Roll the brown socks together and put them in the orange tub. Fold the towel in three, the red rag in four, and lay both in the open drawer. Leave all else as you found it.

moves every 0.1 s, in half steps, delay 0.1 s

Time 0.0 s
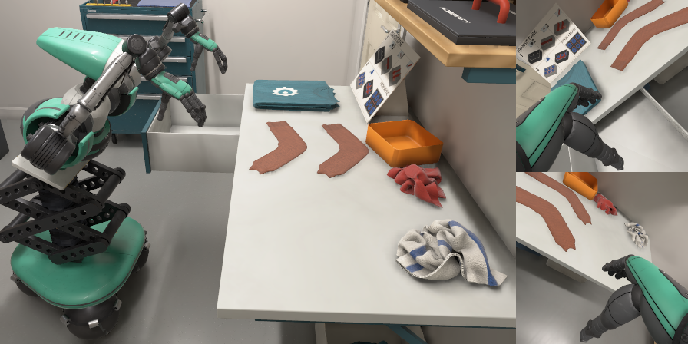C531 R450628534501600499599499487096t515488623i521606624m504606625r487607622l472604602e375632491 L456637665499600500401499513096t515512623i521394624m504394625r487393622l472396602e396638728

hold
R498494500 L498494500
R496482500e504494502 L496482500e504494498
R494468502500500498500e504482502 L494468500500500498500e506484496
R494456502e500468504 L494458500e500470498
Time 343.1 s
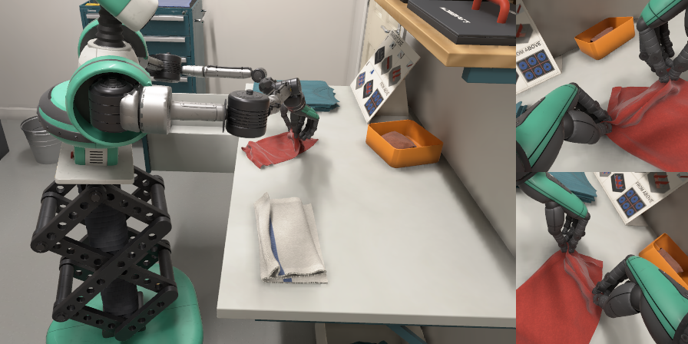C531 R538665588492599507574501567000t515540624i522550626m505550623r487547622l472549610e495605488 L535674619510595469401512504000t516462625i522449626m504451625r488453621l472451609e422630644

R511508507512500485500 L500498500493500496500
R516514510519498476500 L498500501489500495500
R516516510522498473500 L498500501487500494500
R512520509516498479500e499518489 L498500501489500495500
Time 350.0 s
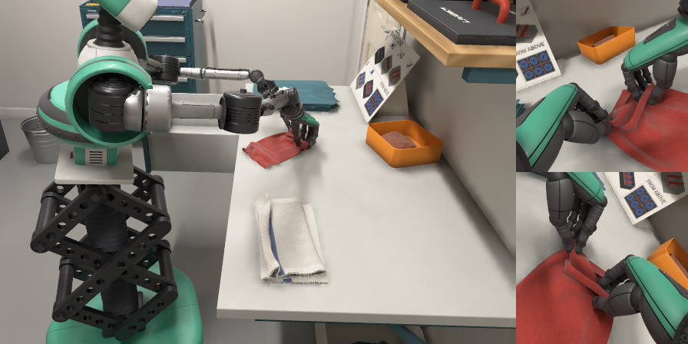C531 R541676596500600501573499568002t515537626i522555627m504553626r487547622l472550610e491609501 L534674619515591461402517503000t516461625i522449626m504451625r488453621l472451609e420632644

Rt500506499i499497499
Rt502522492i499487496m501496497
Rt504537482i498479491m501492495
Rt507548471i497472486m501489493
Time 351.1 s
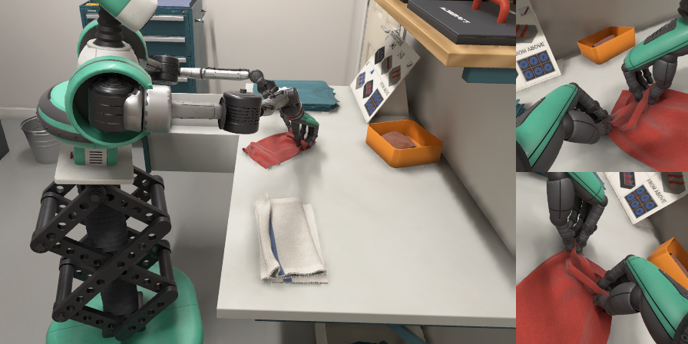C531 R541676595500600501573499568000t514539625i522553626m502550625r488547622l472549609e491609501 L534674619515591461402517503000t516461625i522449626m504451625r488453621l472451609e420632644

R499488498 L500492500
R499474498501500502500m503488494 L500484500
R497464497 L499478498502500501500
R495454495505502505500 L495462495506500502500
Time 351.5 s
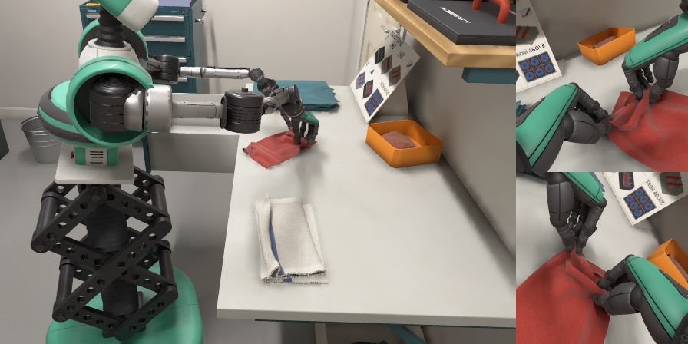C531 R541673595499600501573500568000t515540625i522553626m502550625r488547622l472549609e492608500 L535672619515591461402517503000t516461625i522449626m504451625r488453621l472451609e420631645

R492446492508502508500e511474474 L492450492509500505500
R490442489510502511500e512472472 L492442492513500506500
R490446489508502510500 L494446492511500505500
R495466495504500507500 L497464495507500504500
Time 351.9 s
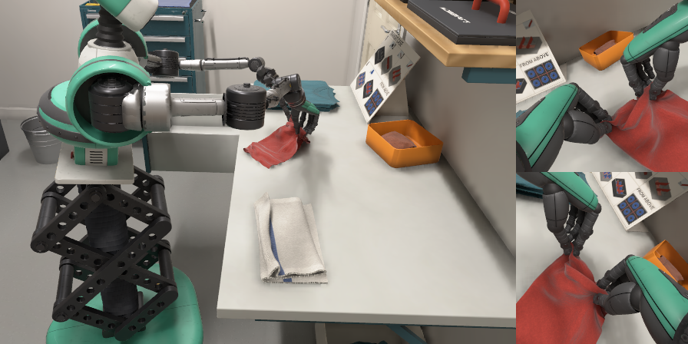C531 R539662594494600507574500567000t515540625i522553626m502550625r488547622l472549609e494604495 L533662617512594468401514504000t516461625i522449626m504451625r488453621l472451609e420627647

L498486499
hold
hold
hold
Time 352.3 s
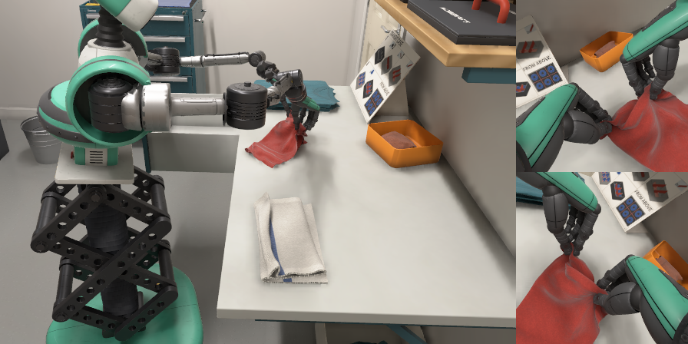C531 R538660594491599508574501567000t515540625i522553626m502550625r488547622l472549609e494602494 L533659617511595469401513504000t516461625i522449626m504451625r488453621l472451609e421625647

hold
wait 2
R502516499509502490500 L503518503498498493500
R504532499516502479500 L507534506495496486500
R502540499519502476500 L509544506494494482500
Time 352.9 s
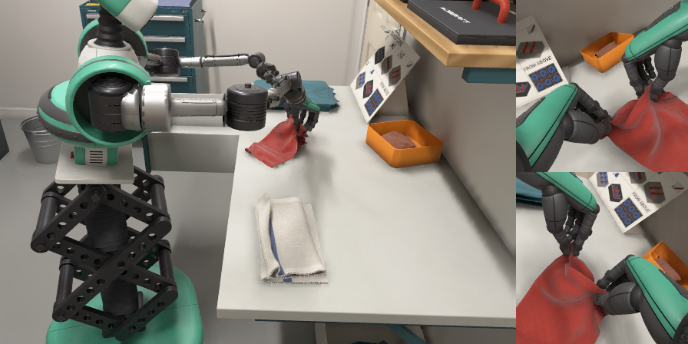C531 R539662594496599511574495567000t515540625i522553626m502550625r488547622l472549609e495603492 L533661618514594468401515503000t516461625i522449626m504451625r488453621l472451609e420626647

R501536502518502480500 L509540506494494484500
R499536502512500487500 L505538505496498491500
R501534502 L503534503499500496500
R501532502 L504530501
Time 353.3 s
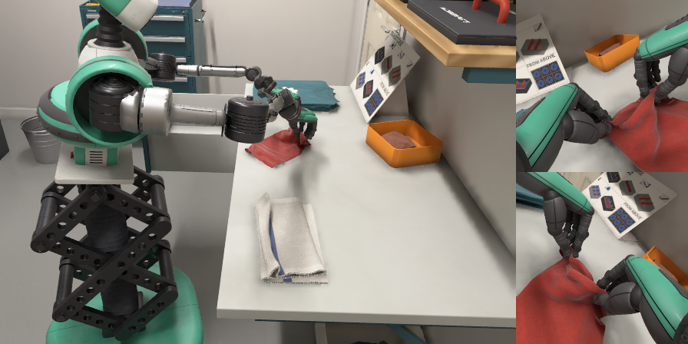C531 R540668594508597521573480565000t515541625i522553626m502550625r488547622l472549609e495608488 L535668619523591466403524500000t516461625i522449626m504451625r488453621l472451609e417630646

R501530502 L502530501
R502518501 L500518500
hold
hold
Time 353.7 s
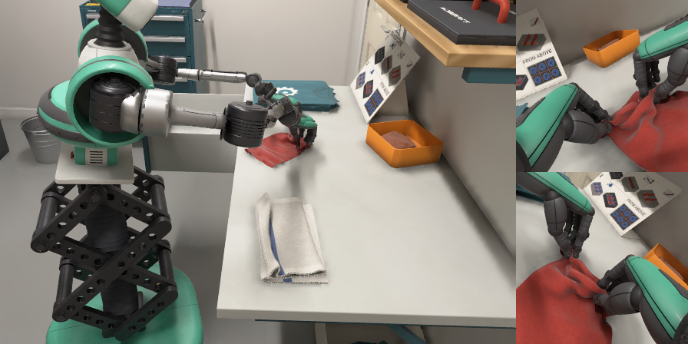C531 R540674595508597521573479566000t515541625i522553626m502550625r488547622l472549609e494612489 L536674619523591466403525500000t516461625i522449626m504451625r488453621l472451609e417632645

hold
R502502501495500505500t506544474i497473487e501488513 L501500502499500502500
R503504503490500508500t504530485i498484493m502496497r499508501l498507501e500482525 L503502503501500504500t503468484i497515493m500503497r499492502l498493502
R505504505487498509500t501500497i499509500m502514500r499517501l498517502 L503502503500502506500t500499497i499493499m499485500r499482502l498483502
R505504505487498509500t500478500i500521499m501523500r499525500l499524501 L504502501500502506500t499520499i500476499m500473500r499472501l499476501
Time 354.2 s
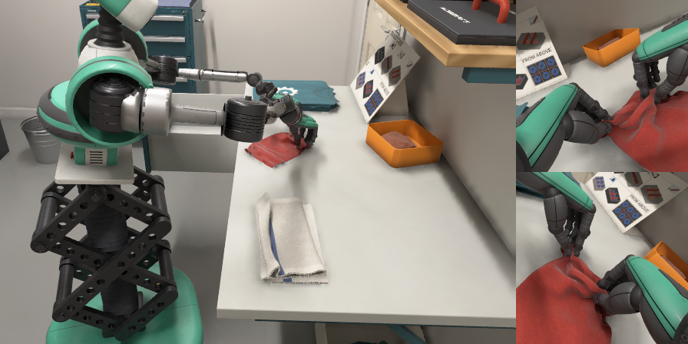C531 R541675595505598517573485566000t515541625i522554627m502551625r487551622l471553610e494610491 L536674619521592466403523500000t516461625i522448626m504450625r487450622l471447610e418632644

R505504505487498509500t500472500i499521499m501524500r500525500l502523499 L504502501501502504500t499525500i499476500m500475501r500478500l502477499
R505502505487498509500t499473501i500519498m501517500r501516499 L504502501501502504500t499525501i499478499m500483500r501489498
R503502505492500508500t500489500i500508499m501508500l502508498 L505502503501502504500t500510500i499492500m500494500r501494499l502492499
R503502505495500505500i500502500 L505500505m500499500
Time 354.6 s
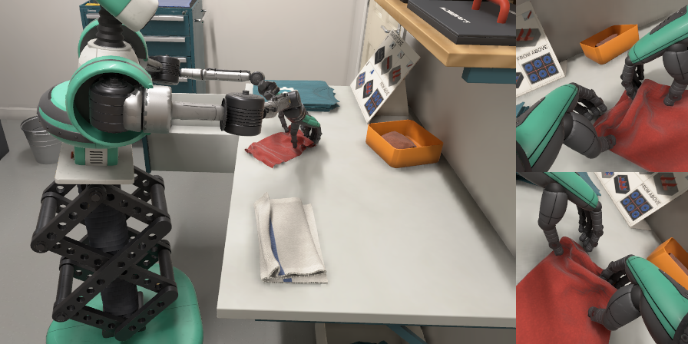C531 R542676596499600509573495568042t515518624i521575625m503575625r487576622l472577610e493609498 L537675620518592466402520502042t515482624i521425626m504424625r487426622l472423610e420632644

R505502503 L505500503t500499500
R505500505t500501500 L505498503
R507500506 L505500503
R507500506m500500501 L505500505
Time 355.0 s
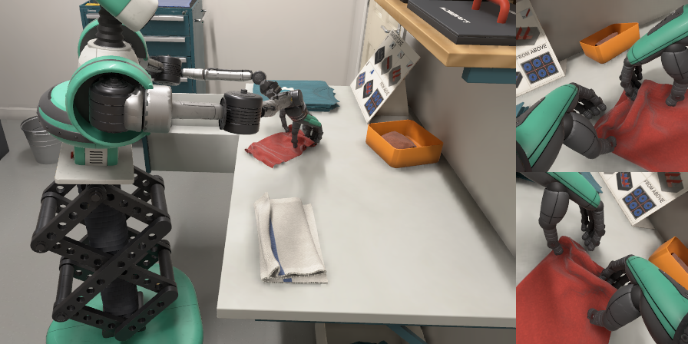C531 R542676596497600506573498568047t515516624i521577625m504577625r487578622l473580609e492610501 L538675620517593466402518502046t515484624i521422626m504423625r488423622l473420609e422632643

R507500506 L505500505
R505500503 L505500505
R505502503 L505500503
R507502504m500502500 L505500503
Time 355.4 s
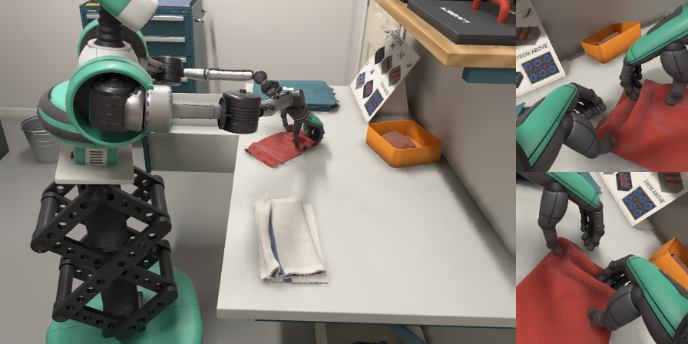C531 R544676598497600506573498568046t515516624i521577625m504576625r487578622l473580609e491610503 L539675622517593466402519502046t515484624i521422626m504423625r488422622l473420609e423632642

R507502506 L507500504
R507500506 L505498503
R505490505 L503490505
R503480503m500502501 L500480508e500486508
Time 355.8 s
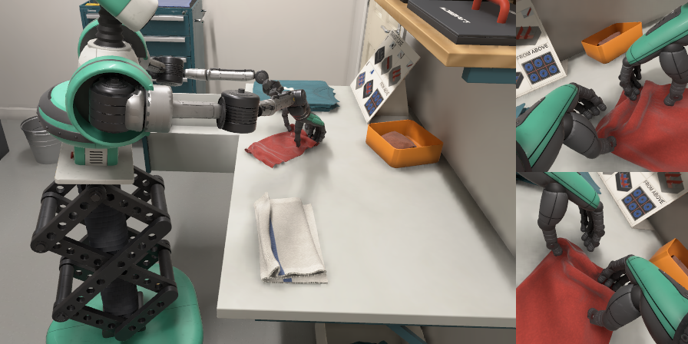C531 R545676599497600506573498568046t515516624i521577625m504577625r487578622l473580609e490611505 L540675622517593466402519502046t515484624i521422626m504423625r488422622l473420609e424632642

R503466503 L497472512
R502460501m500499500 L491466510
R494466492498500499500 L474468505501498502500
R484476483498498499500 L457470497505496503500
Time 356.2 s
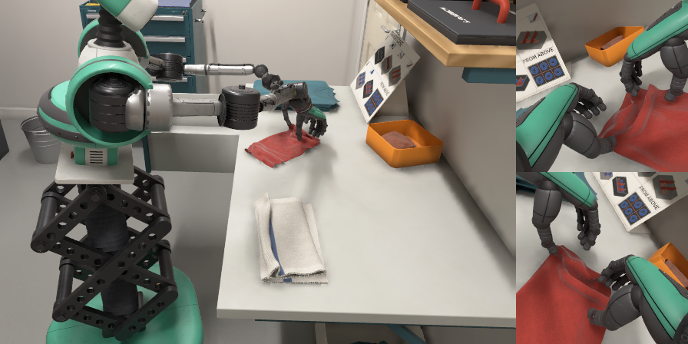C531 R546669599497600506573498568047t515516624i521577625m504578626r487578622l473580609e490608505 L539669624517593466402519502046t515484624i521422626m504423625r488422622l473420609e424629644

R478484475497498497500e516476463 L440476492507494504500
R474490474496496499500e514478462 L431480488507494504500
R474492472496496499500 L427480487507492506500
R472494472494498498500 L427482487507492506500
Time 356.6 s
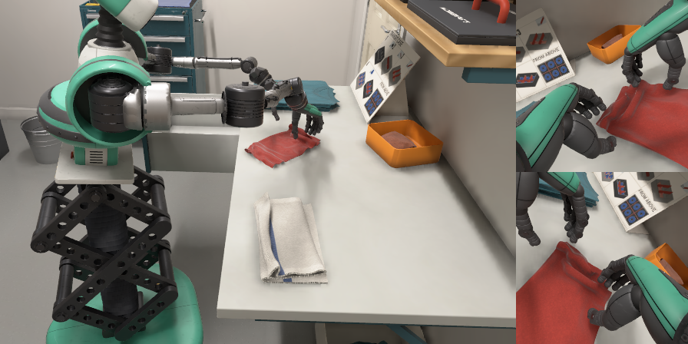C531 R541667594498600504572498570046t515516624i521577625m504577625r487578622l473580609e493604498 L526665623516595472401516499046t515484624i521422626m504423625r488422622l473420609e413625650

R474492472494498498500 L429480487509494506500
R474494474496498499500 L433482486507494504500
R484496483498498499500 L457488491503496503500
hold
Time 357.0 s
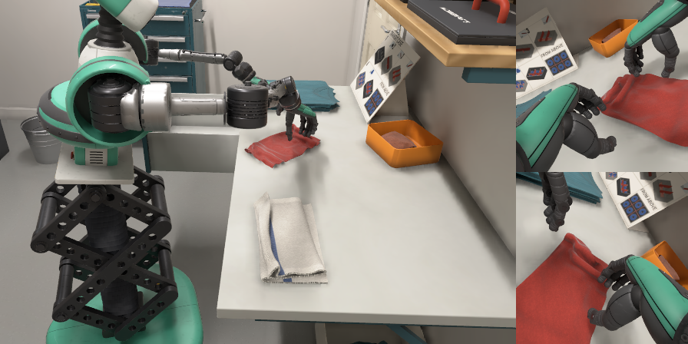C531 R536665589499600501571499570046t515516624i521577625m504577625r487578622l473580609e495601491 L514661621514596478401513494046t515484624i521422626m504423625r488422622l473420609e401618655

R500500500 L500498500
L502500501
R500502500500498500500t500498500i500502500m500502500r500502500l500502500
R498520499500490500500
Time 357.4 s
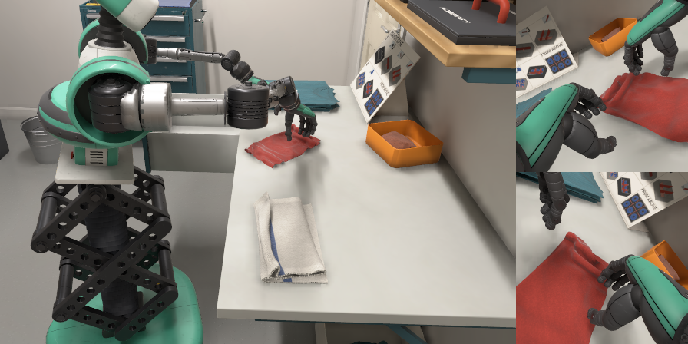C531 R536665589500600501571500571046t515516624i521577625m504577625r487578622l473580609e495601490 L511661620513597478401512494046t515484624i521423626m504423625r488422622l473420609e400617655

R498542501500480500500
R499548502500482500500
R499542502500488500500
R500532500e497512505
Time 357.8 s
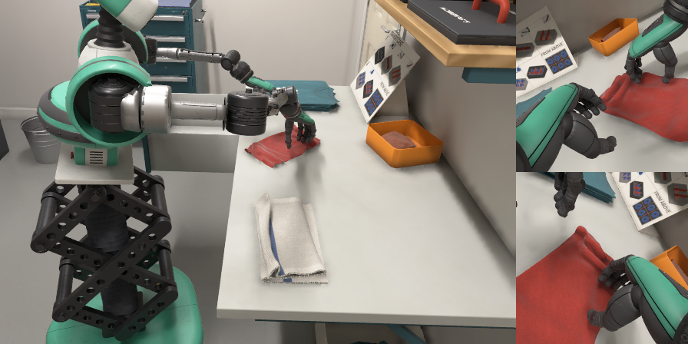C531 R536673589499600501563500578050t515515624i521579625m504579625r487580622l473582609e495605490 L511661620513597478401512494046t515484624i521423626m504423625r488422622l473420609e400617655

R498526499e497506505
R500514500
hold
hold
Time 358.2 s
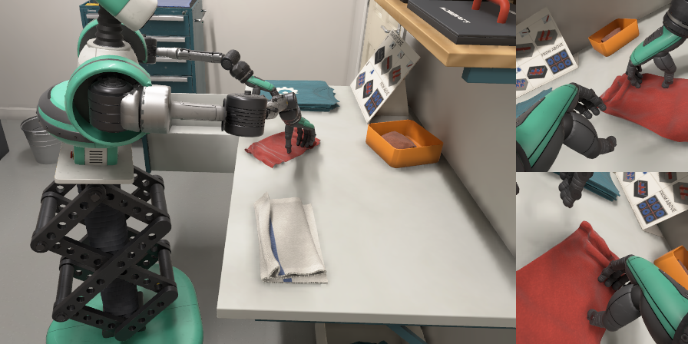C531 R536677589500600501561499579049t515514624i521579625m504578625r487580622l473582609e494607491 L511661620513597478401512494046t515484624i521423626m504423625r488422622l473420609e400617655

Rm500502501
Rt500503500i500497500m500498501r500497500l500496500
R499508498t500506500i500495500m500496500r500495500l500494500
R499510498
Ri500495500m500495500r500495500l500494500
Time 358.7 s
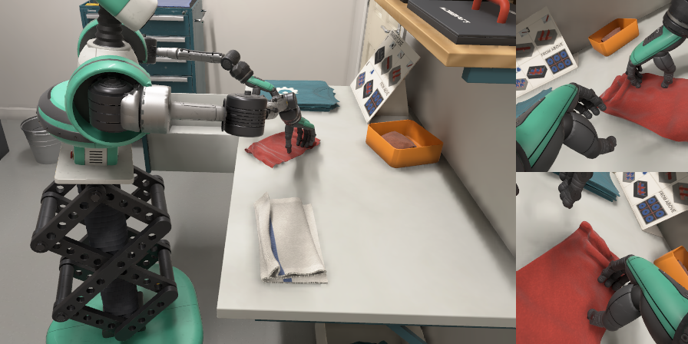C531 R536677589500600501561499579046t515516624i521577625m504577625r487578622l473579609e494607491 L511661620513597478401512494046t515484624i521423626m504423625r488422622l473420609e400617655

R499510498t500504500i500495500r500495500l500494500
Rt500504500i500495500m500496501r500495500
Rt500504500i500495500m500496501r500495500l500495500
Rt500505500i500495500m500496500r500495500l500495500
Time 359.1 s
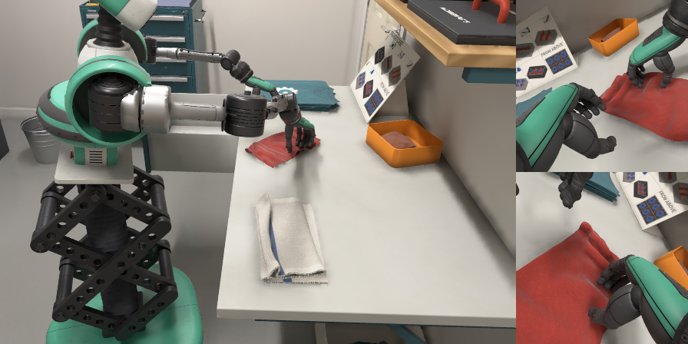C531 R536677589500600501561499579039t515519624i521572625m504572625r487572622l473572609e494607491 L511661620513597478401512494046t515484624i521423626m504423625r488422622l473420609e400617655

Ri500495500m500496500r500495500l500495500
Rt500505500i500495500m500496500r500495500l500495500
Rt500505500i500495500m500496501r500495500l500495500
Rt500505500i500495500m500496501r500495500l500495500
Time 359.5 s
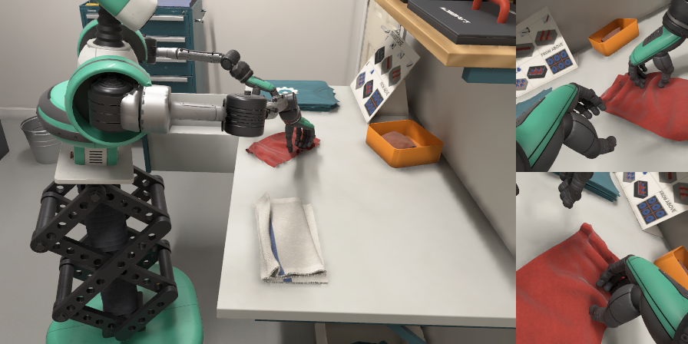C531 R536677589500600501561499579030t515522624i521567625m504567625r487565622l472566609e494607491 L511661620513597478401512494046t515484624i521423626m504423625r488422622l473420609e400617655

Rt500506500i500495500m500496500r500495500l500495500
Rt500506500i500494500m500495500r500495500l500495500
Rt500506500i500494500m500495500r500495500l500495500
Rt500506500i500494500r500495500l500495500
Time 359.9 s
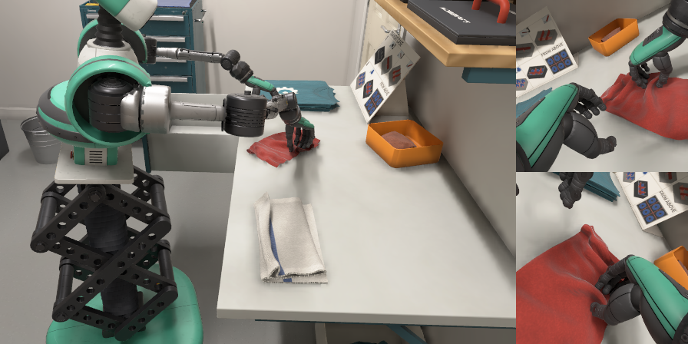C531 R536677589500600501561499579019t515527625i521561626m504561625r487559622l472560609e494607492 L511661620513597478401512494046t515484624i521423626m504423625r488422622l473420609e400617655

Rt500507500i500494500m500495501r500495500l500495500
Rt500507499i500494499m500496500r500495500l500495500
Rt500507499i500493499m500495500r500495500l500495500
Rt500507500i500494499m500495500r500494500l500495500
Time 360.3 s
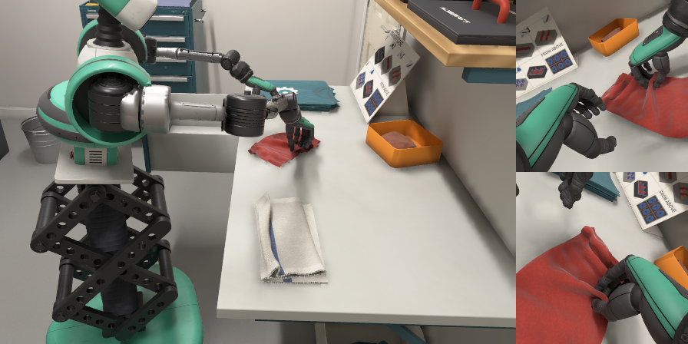C531 R536676589500600501561499579007t515533625i521554626m504555625r487553622l472553609e494607492 L511661620513597478401512494046t515484624i521423626m504423625r488422622l473420609e400617655

Rt500501500i500494499m500495500
Rm500495500
Rm500494500
R499502498t502521493i498490496m501496497
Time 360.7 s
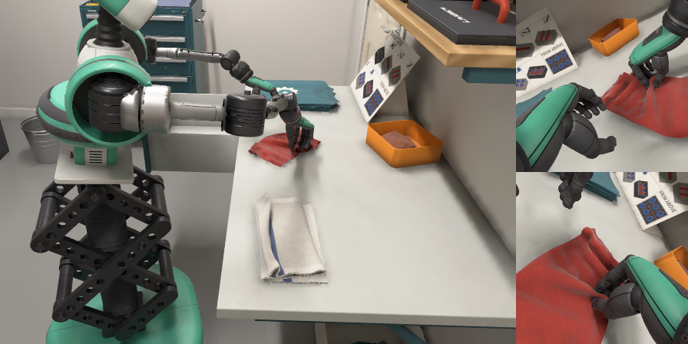C531 R536676589500600501561499579003t515533625i522551626m504551626r487548622l472549609e494607492 L511661620513597478401512494046t515484624i521423626m504423625r488422622l473420609e400617655

R499490496499500502500t504537484i498483492m501493495 L500500500502500501500
R501482496505500505500t507548473i497477487m501490492 L502500499502498501500
R503478497510498509500t507545474i498475487m501489493 L504502493501496502500
R503484497516494517500 L506506485503490505500
